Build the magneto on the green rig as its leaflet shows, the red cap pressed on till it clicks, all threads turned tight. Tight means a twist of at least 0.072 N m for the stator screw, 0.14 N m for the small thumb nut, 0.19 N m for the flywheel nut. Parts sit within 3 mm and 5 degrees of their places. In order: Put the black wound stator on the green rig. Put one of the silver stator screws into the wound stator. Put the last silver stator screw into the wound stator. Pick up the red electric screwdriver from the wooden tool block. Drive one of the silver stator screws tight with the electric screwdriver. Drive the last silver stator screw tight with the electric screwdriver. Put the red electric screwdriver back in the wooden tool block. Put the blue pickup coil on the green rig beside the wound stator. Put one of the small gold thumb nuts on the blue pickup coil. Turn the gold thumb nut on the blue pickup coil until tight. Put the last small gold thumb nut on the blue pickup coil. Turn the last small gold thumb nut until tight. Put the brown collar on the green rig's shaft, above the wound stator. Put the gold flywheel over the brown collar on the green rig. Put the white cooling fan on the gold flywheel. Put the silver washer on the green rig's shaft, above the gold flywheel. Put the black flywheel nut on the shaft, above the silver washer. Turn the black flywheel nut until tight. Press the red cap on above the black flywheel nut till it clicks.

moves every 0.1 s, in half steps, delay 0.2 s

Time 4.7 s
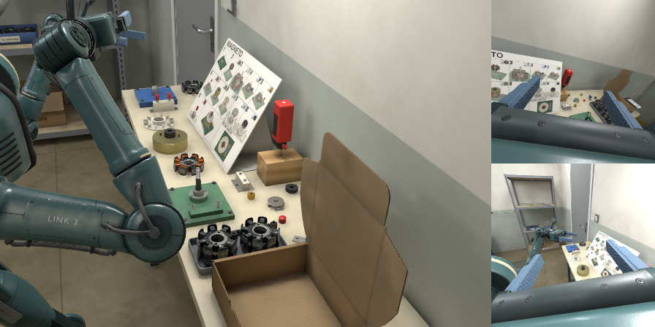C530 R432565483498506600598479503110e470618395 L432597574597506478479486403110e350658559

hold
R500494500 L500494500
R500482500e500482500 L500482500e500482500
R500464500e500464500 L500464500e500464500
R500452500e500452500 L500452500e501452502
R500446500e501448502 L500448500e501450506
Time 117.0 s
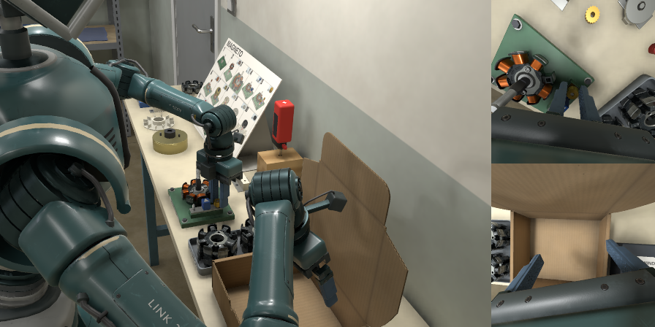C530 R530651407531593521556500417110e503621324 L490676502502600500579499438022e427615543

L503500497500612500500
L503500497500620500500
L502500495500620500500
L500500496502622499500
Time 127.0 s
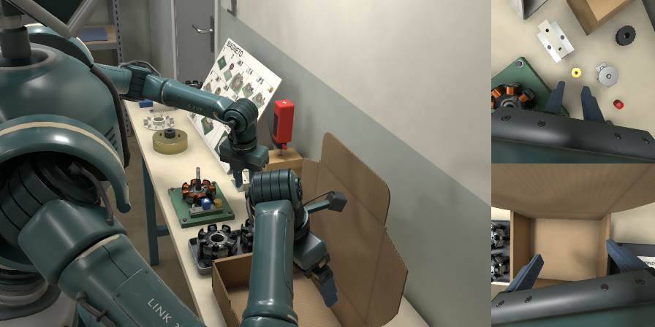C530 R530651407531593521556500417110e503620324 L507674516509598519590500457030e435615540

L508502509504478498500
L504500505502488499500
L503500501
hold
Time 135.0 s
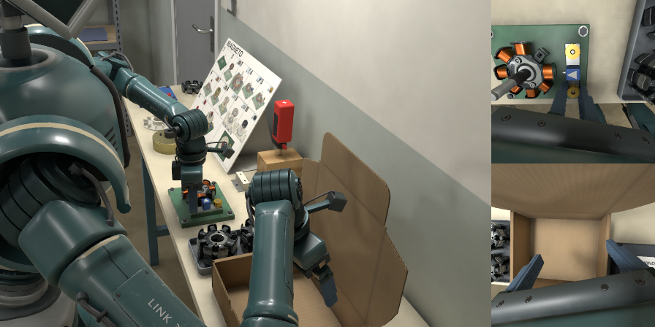C530 R530651407531593521556500417110e503621324 L475677496502600500498500400019e419611546

L494500501501432502510
L495500498501388502500
L496500495500378500500
L502500495499378498493
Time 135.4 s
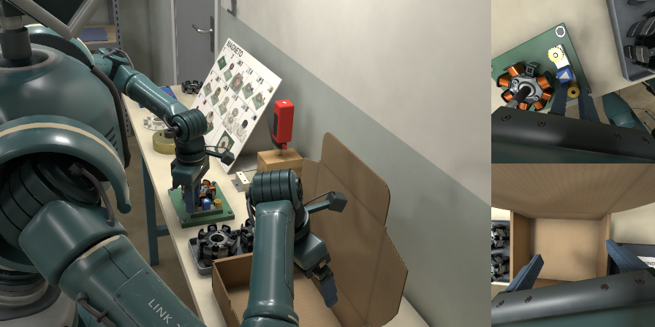C530 R530651407531593521556500417110e503621324 L475677496502600501480501402019e419609546

L502500495499380498500
L503500497500380500500e500512496
L504500498498396501494
L502500499500478500500
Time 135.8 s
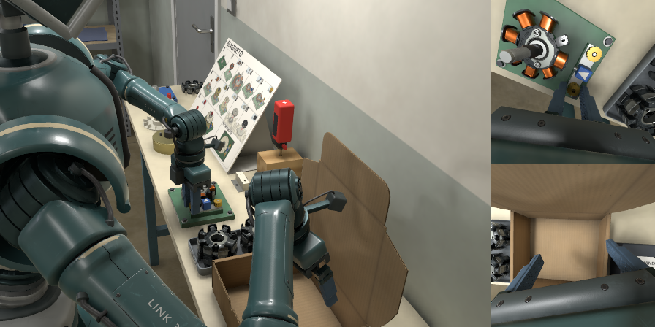C530 R530651407531593521556500417110e503621324 L474677495502600501564499423021e418613545

L499500503500568500500
L497500503500612500500
L498500505500620500500
L498500505501620502500
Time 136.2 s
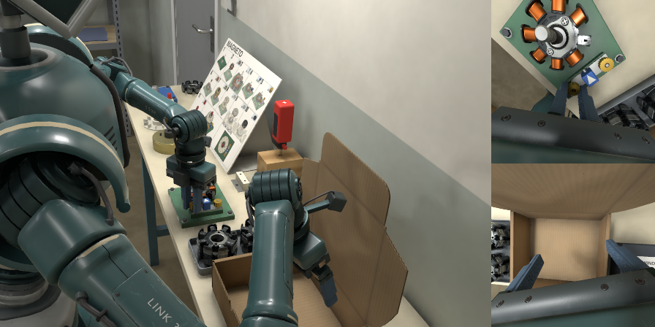C530 R530651407531593521556500417110e502620324 L474677495501600501577499436019e418614545

L500500504503620501500e505484507
L501500506500620500500
L502500504500604500510
L501500502500522500500
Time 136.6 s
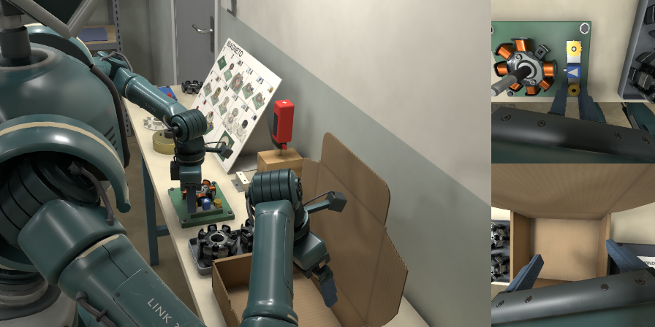C530 R530651407531593521556500417110e503620324 L474677496501600501499501400019e419610546

L499500498500434500500
L498500495500388500500
L499500494500380500500e501510497
L502500495499380498492
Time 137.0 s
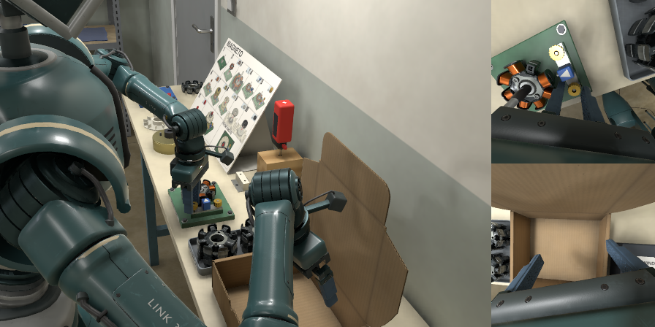C530 R530651407531593521556500417110e503620324 L474677496501600500480501402029e419610546

L505500496499380498500
L503500497500380500500
L503502497500396500494
L500502500500478500500
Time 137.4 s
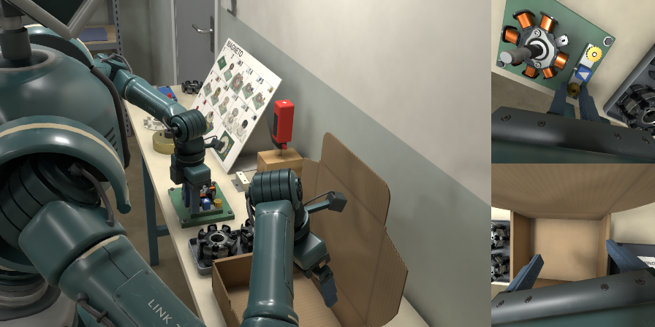C530 R530651407531593521556500417110e503621324 L474677495502600500563499423021e418613545

L498500501500566500500
L497500503501612502500e503480507
L497500503501620502500
L498500505500620500500
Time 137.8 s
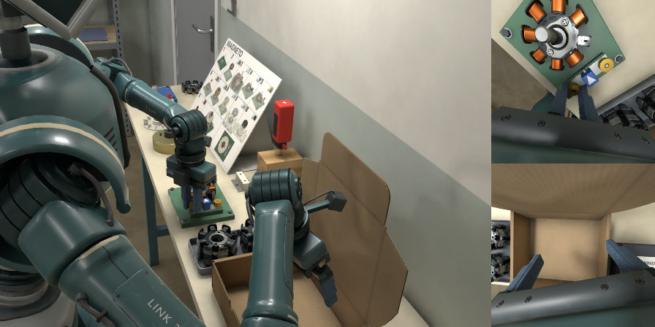C530 R530651407531593521556500417110e503621324 L474677495501600501577499436019e418614545

L500500504500620500500
L500500504500620500500
L500500504500604500510
L501500502500522500500
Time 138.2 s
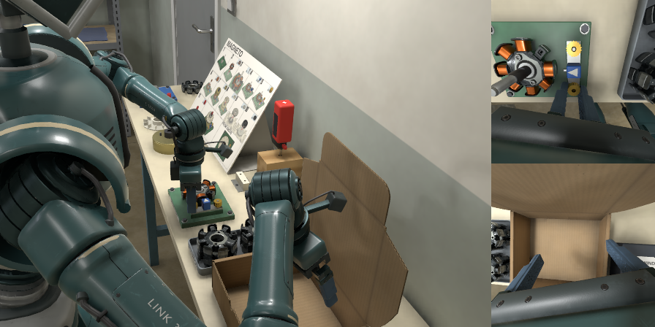C530 R530651407531593521556500417110e503620324 L474677496501600501499501400019e419610546

L499500498500434500500e502502499
L500500496500390500500
L502500495500380500500
L502500495500378500492
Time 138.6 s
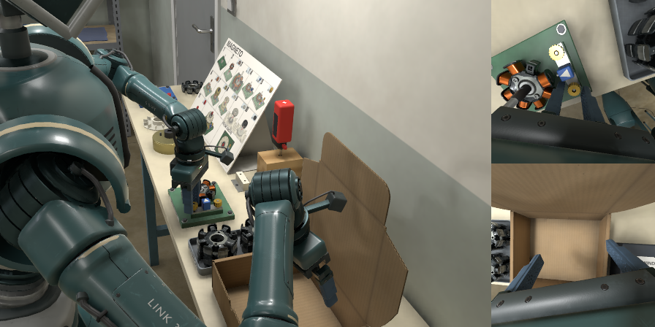C530 R530651407531593521556500417110e503621324 L474677496501600500480501402029e419610546

L502500495500378500500
L502500495500380500500
L503500497500396500494e500512496
L500500500500478500500
